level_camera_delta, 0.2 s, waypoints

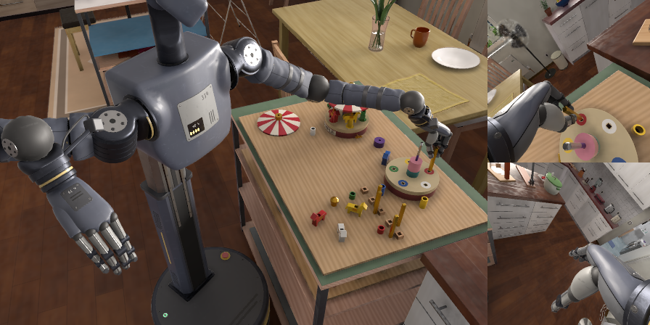R -271 574 441, 0 100 0, 76 0 -65, 96, tips 15 -12 123, 21 106 124, 4 106 125, -13 107 122, -28 104 102. L 592 909 1015, 2 99 -17, -99 0 -16, 0, tips 15 -35 124, 17 -55 126, 7 -44 66, -10 -41 59, -21 -41 53. Base. Camera 1903, -4 67 74, 100 5 0

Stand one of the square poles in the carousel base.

R500500500 L502504500500493504500t501494499i501506498m500500500r500500500l500500500 B500500500
